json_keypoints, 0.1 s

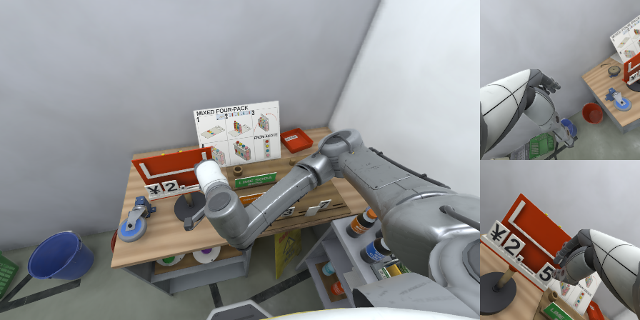R 514 15 1103, 50 3 -87, 85 19 49, 12, tips 16 36 135, 25 65 136, 6 65 135, -11 65 131. L 419 530 1414, 0 0 -100, -100 0 0, 104, tips 9 10 133, 25 -112 135, 7 -113 135, -11 -113 131. Base. Head -12 48. Camera 132 -14 1608, 65 -14 -75, -21 -98 0
{"right": {"points": [454.7, 11.8, 1206.8, 500.7, 12.1, 1094.8, 528.2, 18.1, 1110.8], "thumb": [16.2, 36.4, 134.7], "index": [24.8, 65.0, 135.8], "middle": [6.2, 64.9, 135.5], "ring": [-11.2, 65.5, 131.4]}, "left": {"points": [418.8, 530.7, 1534.4, 356.7, 530.5, 1414.5, 480.4, 530.4, 1414.3], "thumb": [8.8, 9.9, 133.1], "index": [24.9, -112.5, 134.8], "middle": [6.5, -112.6, 135.3], "ring": [-11.3, -113.3, 131.3]}, "base": [0.0, 0.0, 0.000], "head": [-0.210, 0.839]}

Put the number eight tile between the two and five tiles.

{"right": {"points": [453.6, -3.8, 1202.4, 497.7, -0.7, 1089.3, 528.9, 8.7, 1107.9], "thumb": [15.7, 31.9, 134.7], "index": [24.8, 69.0, 135.8], "middle": [6.2, 68.9, 135.5], "ring": [-11.2, 69.5, 131.4]}, "left": {"points": [418.6, 531.1, 1534.0, 356.5, 530.9, 1414.1, 480.2, 530.8, 1413.9]}}
